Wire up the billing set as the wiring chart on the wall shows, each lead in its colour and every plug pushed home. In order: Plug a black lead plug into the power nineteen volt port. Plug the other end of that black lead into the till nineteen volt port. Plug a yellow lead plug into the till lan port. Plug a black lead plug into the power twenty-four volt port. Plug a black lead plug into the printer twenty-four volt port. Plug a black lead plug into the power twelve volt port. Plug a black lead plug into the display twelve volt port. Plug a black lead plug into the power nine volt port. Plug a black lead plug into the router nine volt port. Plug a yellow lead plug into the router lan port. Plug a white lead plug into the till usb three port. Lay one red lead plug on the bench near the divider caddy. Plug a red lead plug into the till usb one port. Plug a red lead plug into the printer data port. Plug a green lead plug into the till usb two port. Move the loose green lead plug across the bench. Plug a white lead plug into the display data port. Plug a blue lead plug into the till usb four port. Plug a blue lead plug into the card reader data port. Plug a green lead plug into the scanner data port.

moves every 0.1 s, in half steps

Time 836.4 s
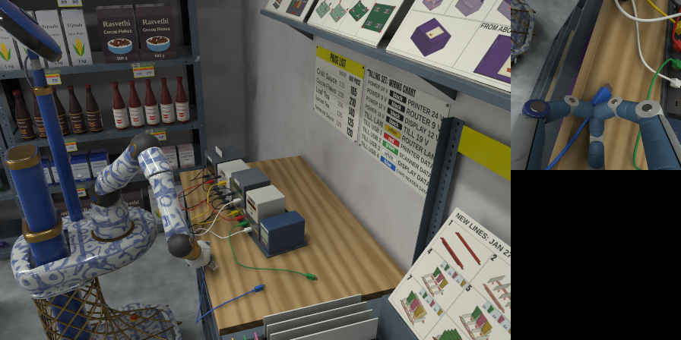C527 R456732528520575563594467510001t500489633i505502631m493505633e413629539

Rt500510493i489495491m514491488
hold
hold
R501490503
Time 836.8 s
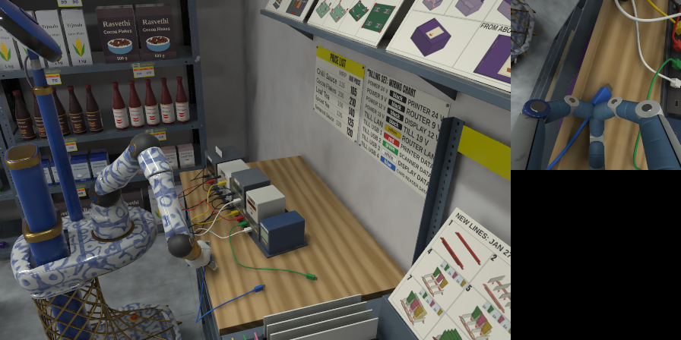C527 R456732528520575563594467510001t500489633i505502631m493505633e413629539

R502476505
R507468508500504500500t500507495i492497495m510493492
R512466512500510500500
R517470515502518501500
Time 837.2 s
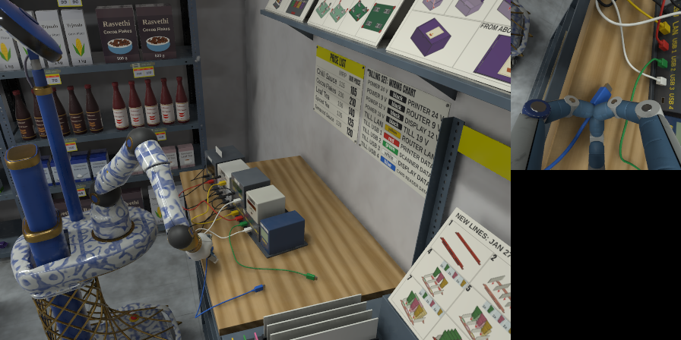C527 R457726529522575562594467507001t500489633i505502631m493505634e410625542

R522476518503524499500
R526482520503528499500
R529486523501532498500
R530488526501534498500
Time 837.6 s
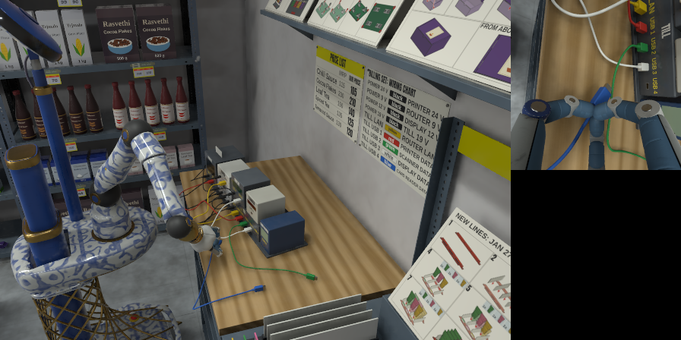C527 R464722534537575555593466483001t500489633i505502631m493505634e406620547

R531488527501534498500t500508495m511492491
R533492528501534498500t500507495m510493492
R535496528503534499500t500508495i491496494m511492491
R535498528503534499500t500509494i490496493m512492490
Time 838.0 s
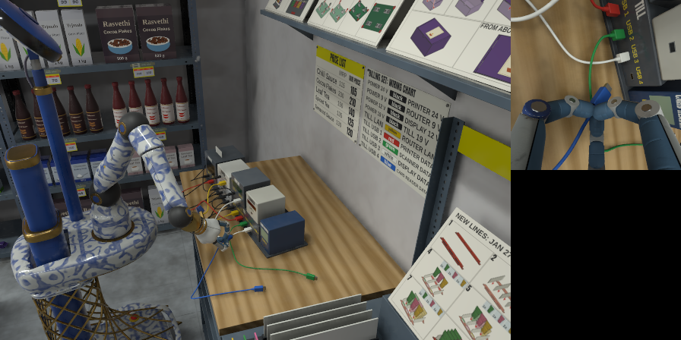C527 R472721540551574545585467459001t500489633i505502631m493505634e403616552

R535502528501534498500t500510493i489495492m513491489
R533504528501530498500i488495491m514490488
R532508525500526500500
R531512522500522500500
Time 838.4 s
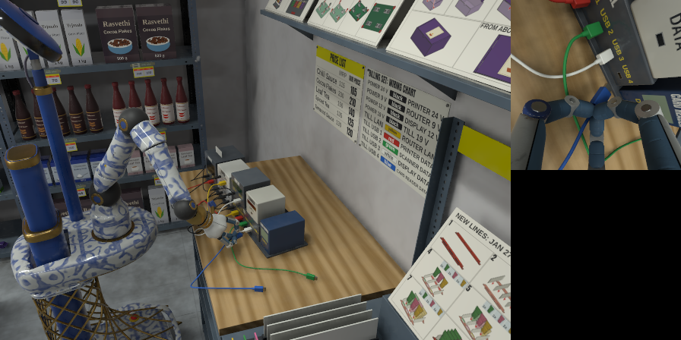C527 R479722545559573535575467443001t500489633i505501631m493505634e401614557

R530516521499516497500e517506520
R525520517e522510513
R519518512500502500500
R511510505t500508494i492497494m511492491
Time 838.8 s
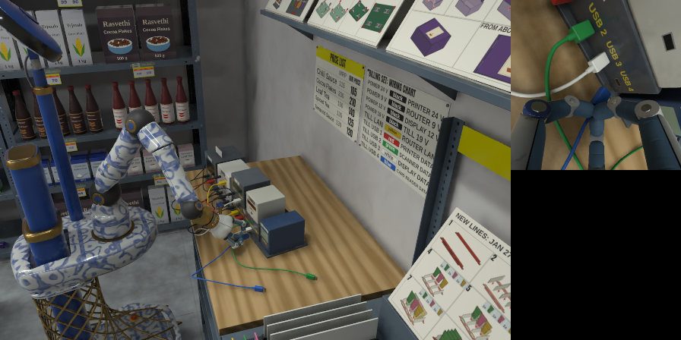C527 R485726548561573530571466438001t500489633i505501631m493505634e406616560

hold
Rt500508495
hold
R501500498498502499500
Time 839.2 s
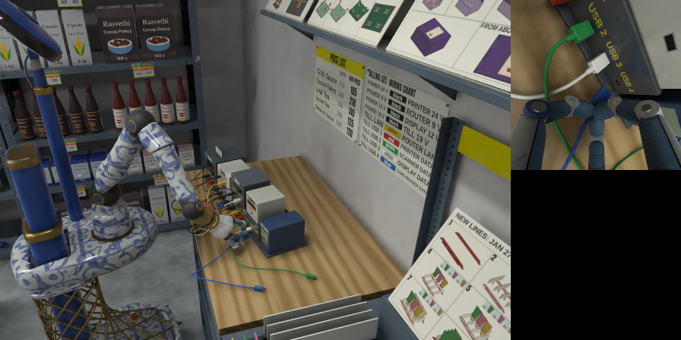C527 R485726548561573530571466438001t500489633i505502631m493505634e406616560

R506500501498512499500t500507495i492497495m510493492
R511500505499522497500i493497495
R511502505499526497500m509493493
R512500504498524499500
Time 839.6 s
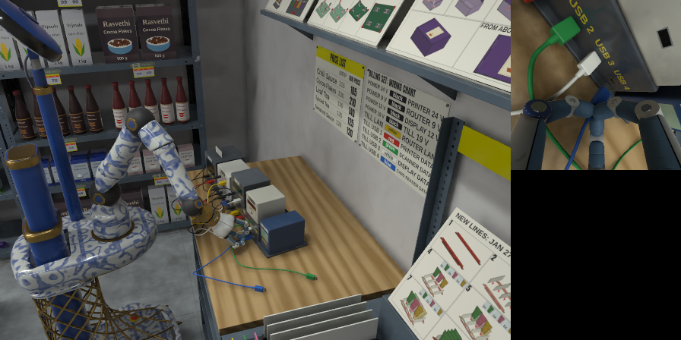C527 R487727549566573519560465428001t500489633i505502632m493505634e405615562

R509500504498516499500t500506496i493498496
R507500504
Ri494498496
hold
hold
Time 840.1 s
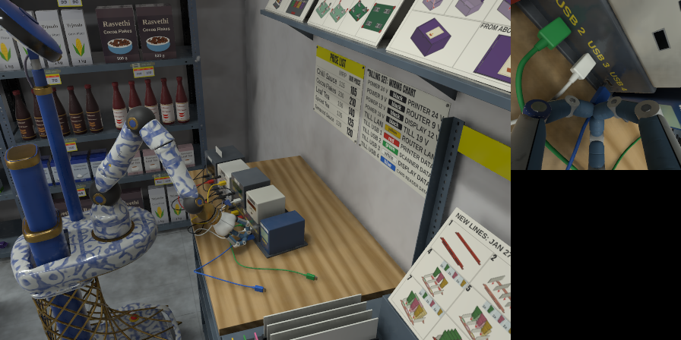C527 R488727549567572515556464425001t500489634i505502632m493505634e405615564

R503498504496500494500
R504498504494502490500
R505500503495502493500
R507500504
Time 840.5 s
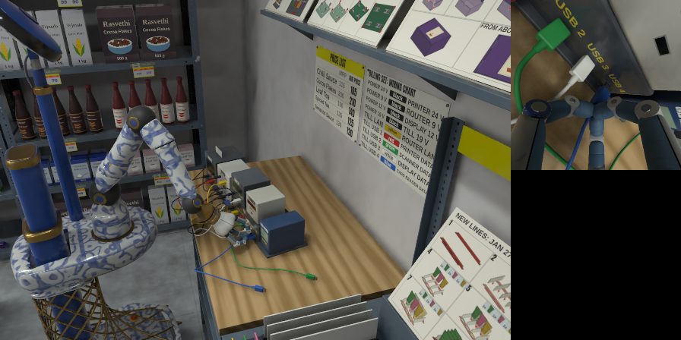C527 R489727550570570513554460426001t500489633i505501632m493505634e406615566

R511498505t500507495i492497495m510493492
R514498507t500508494i492497494m511493491
Ri491497494
Rm512493491
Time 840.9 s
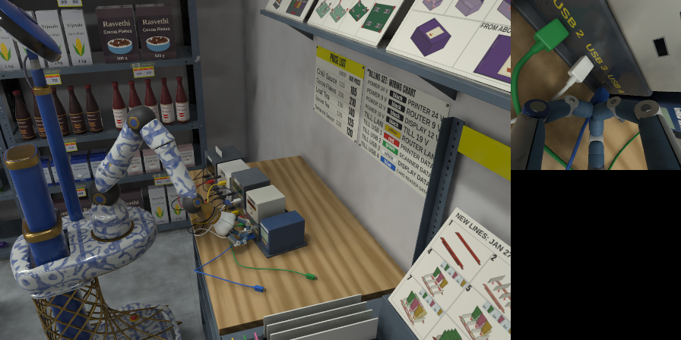C527 R489726550570570512554459426001t500488633i505501631m493505634e406615566

hold
hold
R504502500498498495500
R500502496495498491500
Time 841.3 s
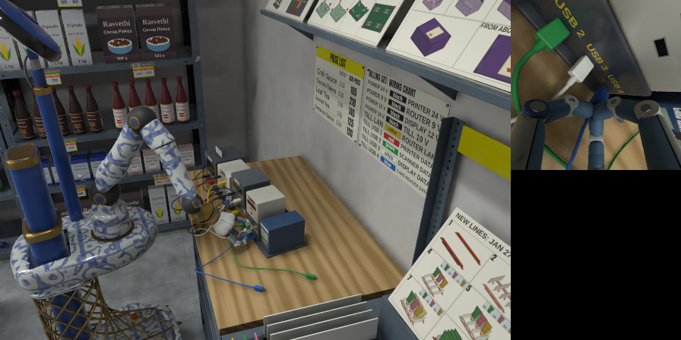C527 R489726550572568512553457427001t500489633i505501631m493505634e406616566

R499502497
R498500499499500497500
Rt500506496i494498496m509494493
hold
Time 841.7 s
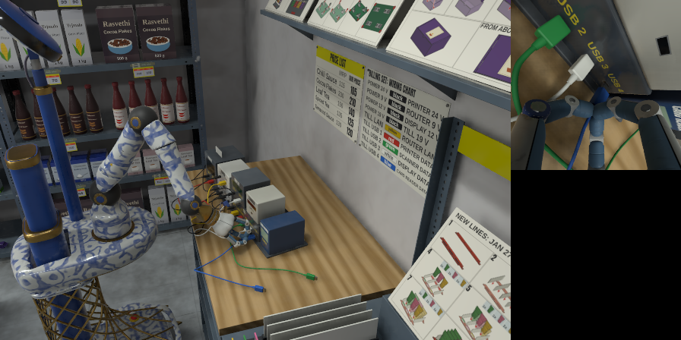C527 R489726549573567512553455428001t500489633i505501632m493505634e406616567

hold
R499502502499500497500
R498502504498502495500
R500500504
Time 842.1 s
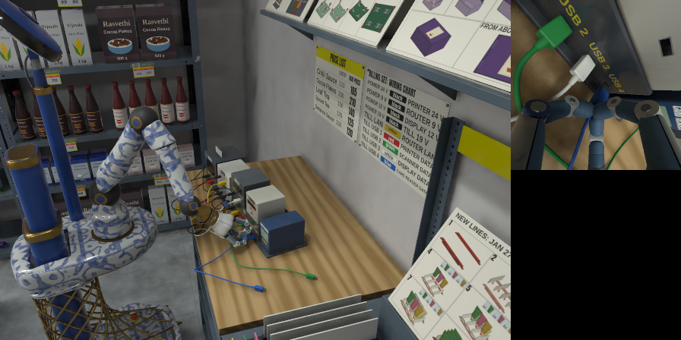C527 R489727550575565511551454427001t500489633i505501632m493505634e407616567

R503500504
R505500503
R507500504
R509500504t500507495i493497495m510493492
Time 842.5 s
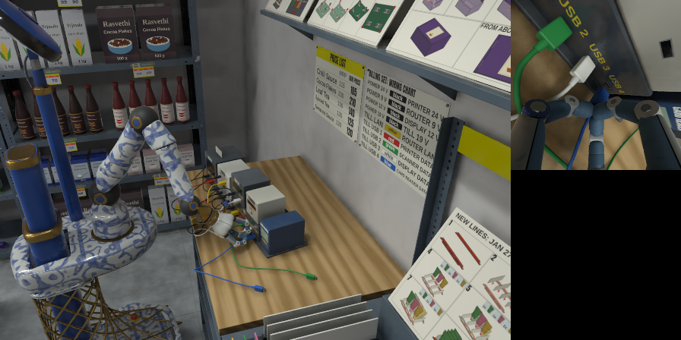C527 R489727550575566511551454428001t500489633i505501631m493505634e407616568

R511500505t500508495i492497494m511493491
hold
hold
hold
R504498500499498497500
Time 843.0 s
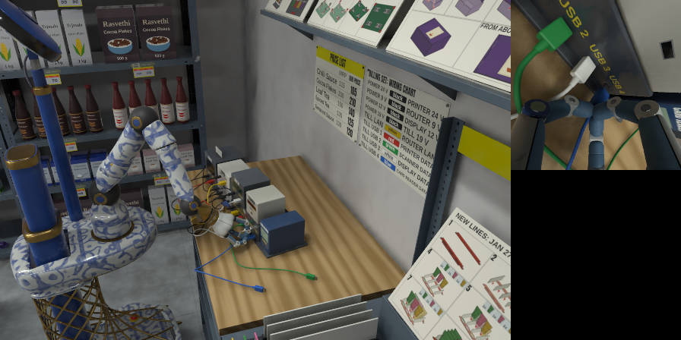C527 R489727550575566511551454428001t500489633i505501631m493505634e407616568

R501498498499496497500
R498500499
hold
Rt500506496i494498496m509494493
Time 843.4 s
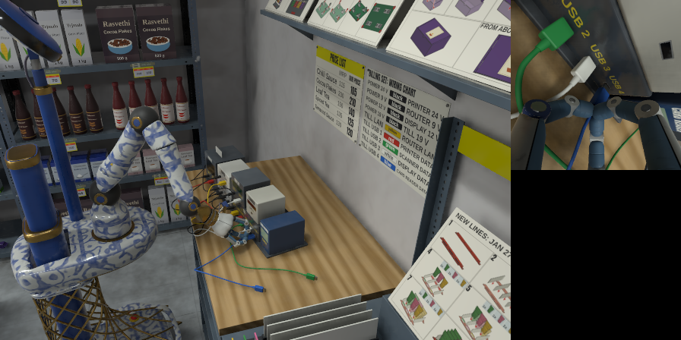C527 R489727550575565512552453429001t500489633i505501631m493505634e407616567

hold
hold
R500502500
hold
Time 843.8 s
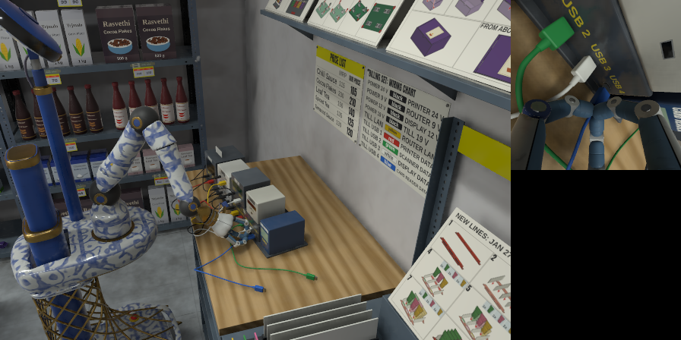C527 R489727550575565512552453429001t500489633i505501631m493505634e407616567

hold
hold
R502500501
R504500502
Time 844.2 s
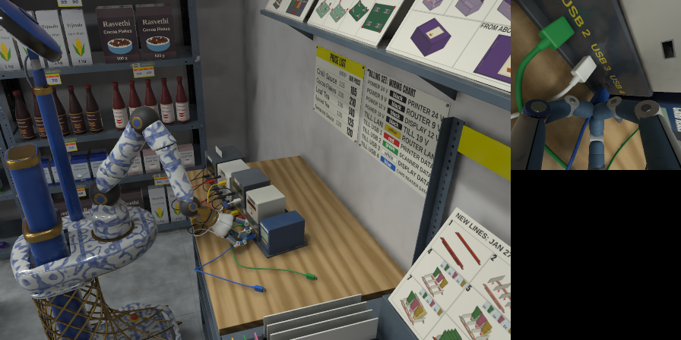C527 R489727550575565512552453429001t500489633i505501631m493505634e407616567

R505500503
Rt500507495i493498495m510493492
R507498504i492497495m511493491
R509498504t500508495i491496494m511492491
hold
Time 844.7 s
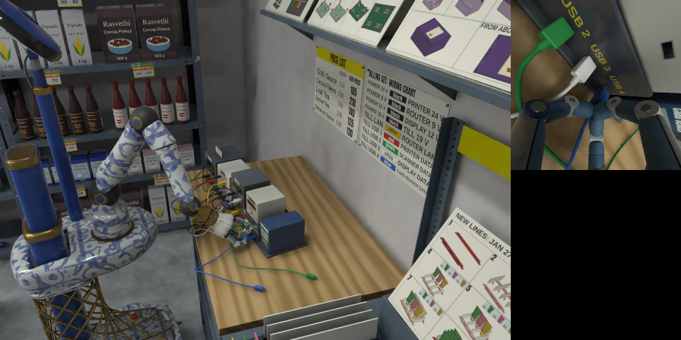C527 R489727550575565512552453429001t500489633i505501631m493505634e407616568

R509500504
hold
hold
R502500501
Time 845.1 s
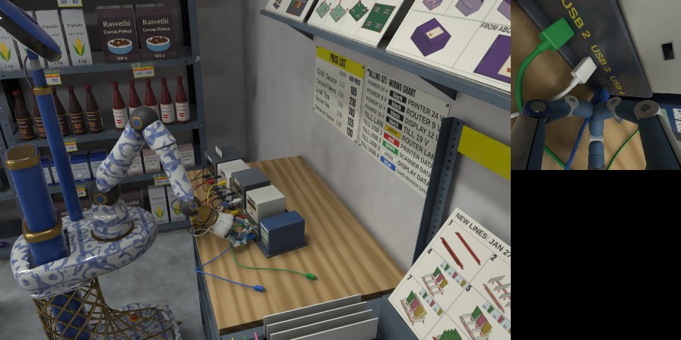C527 R489727550575565512552453429001t500489633i505501631m493505634e407616568

R496500498
hold
Rt500506496i494498496m509494493
R498498499
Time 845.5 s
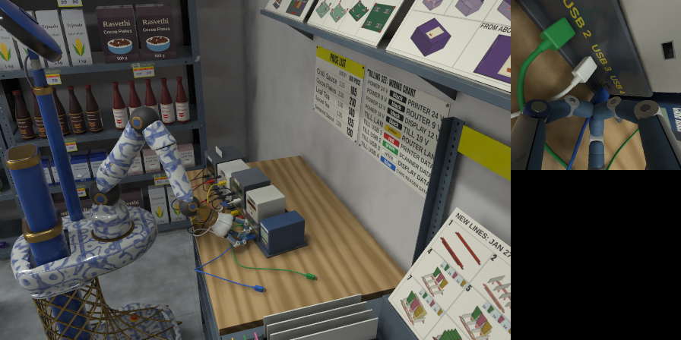C527 R489727550575565512552453429001t500489634i505501632m493505635e407616568

hold
hold
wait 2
R501500503
hold
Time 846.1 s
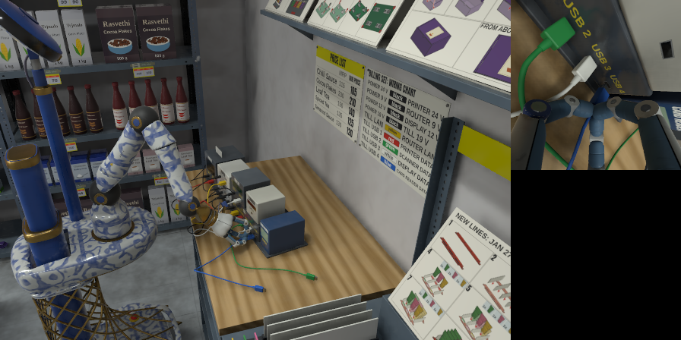C527 R489727550575565512552453429001t500489634i505501632m493505635e407616568

R504500502
R505500503
R505500503
R507498504
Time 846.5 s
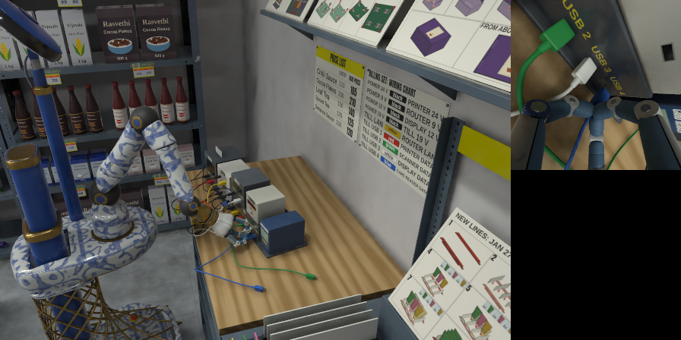C527 R489727551575565512552453429001t500489634i505501632m493505635e407616568

R509498504t500508495i493497495m510493492
R509500504500500500500i492497494m511492491
Rt500509494m512492490
hold
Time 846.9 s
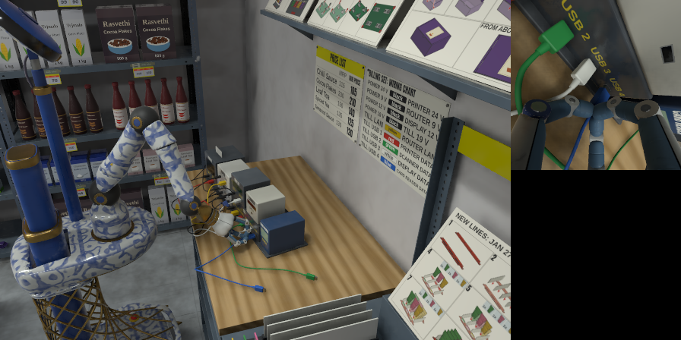C527 R489727551575565512552453429001t500489633i505501632m493505634e407616568

hold
R510498503i490496493m513491489
R513498504t500510493i490496492
R515498505
R514500507
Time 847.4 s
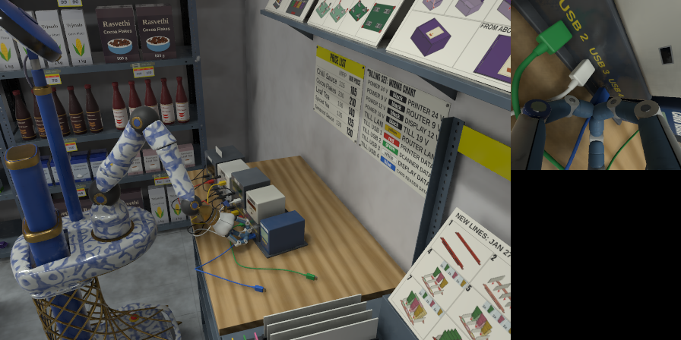C527 R490727551575566512552453429001t500489633i505501631m493505634e407617568

R514500507
R516500508
R518500509
hold
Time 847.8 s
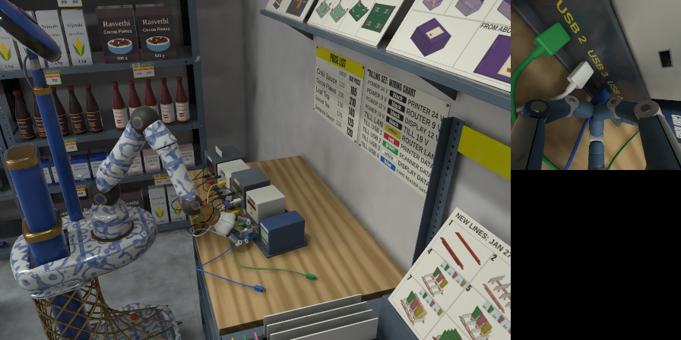C527 R491727551575566512552453429001t500489633i505501631m493505634e408617568

R513498506
hold
hold
R513500506
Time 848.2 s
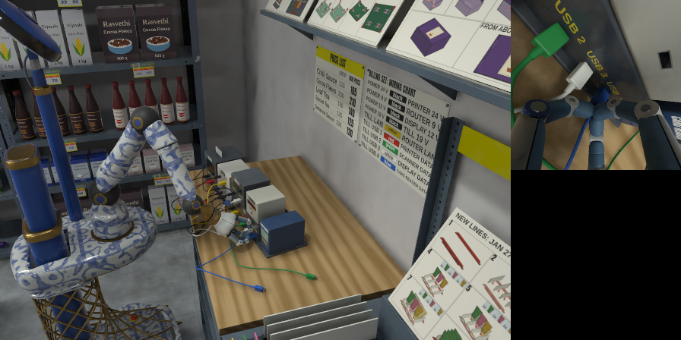C527 R491727551575566512553453429001t500489633i505501631m493505634e408617568

R511500505
R507500504t500506496i495498496m509494492
R502500501t500499498i504503499m499499496
R500500500t500494500i510507501m493503498
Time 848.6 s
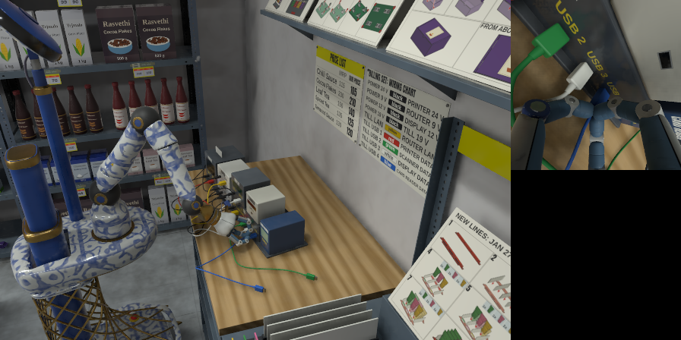C527 R491727551575565512553453429003t500489632i506502630m492506633e408617568

R498500499t500493500i510507502m492503499
Rt500493501m492504500
R498498499t500495501m496502501
R498494499m499501500
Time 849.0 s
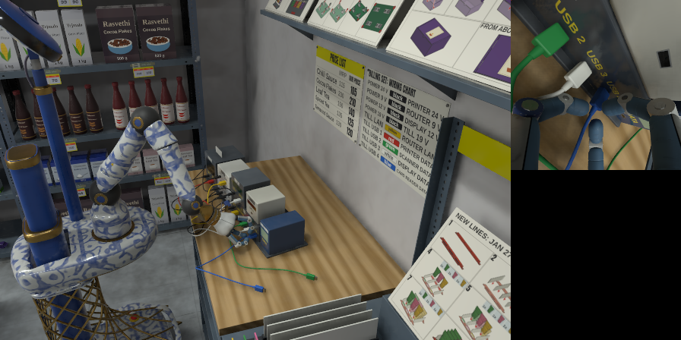C527 R491726551575565512552453429020t500482632i515508633m484509632e408617568

R496488500501500503500t500497501
R493478501504500515500
R489466499507500526500
R484456492507502530500
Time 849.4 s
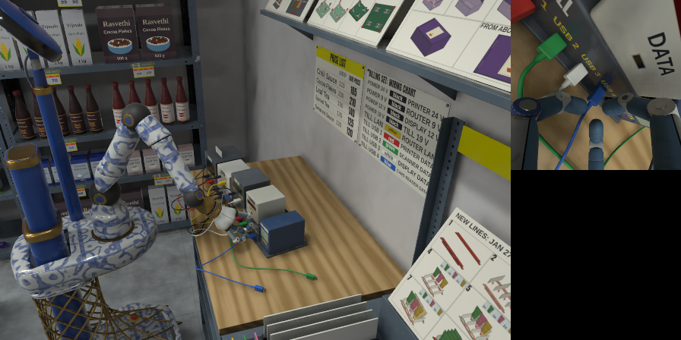C527 R488721551566574514557463427021t500480633i515509633m484509632e401613566

R480454486505502531500t500502499
R486470488501500521500t500503499
R494490495500500509500
hold
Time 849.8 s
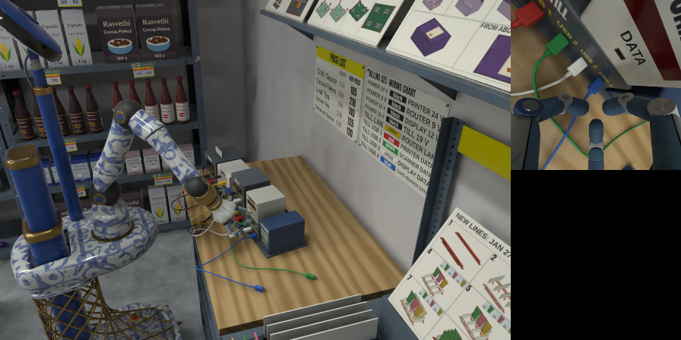C527 R486716549557581514561470426020t500482632i515509633m484509632e396610566

hold
R466500483
R432500466
R416498458
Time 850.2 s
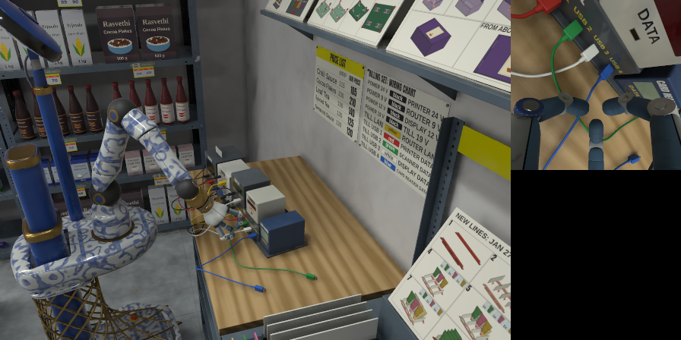C527 R476716544557581515560470426019t500482632i515509633m484509632e391608564

R418502459
R419502460
R418500459
R418500459
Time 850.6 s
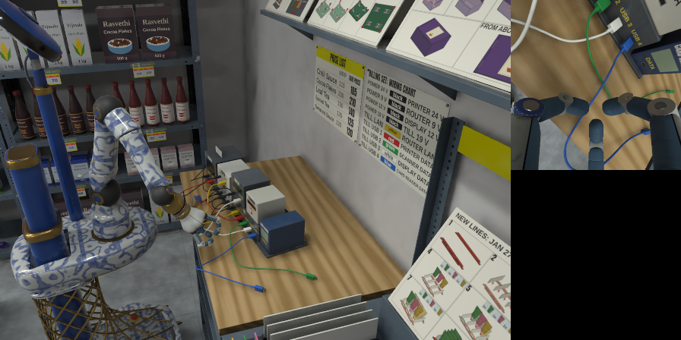C527 R458715536558580515560470426019t500482632i515509633m484509632e381605562

R426502461
R453502477
hold
R499500497
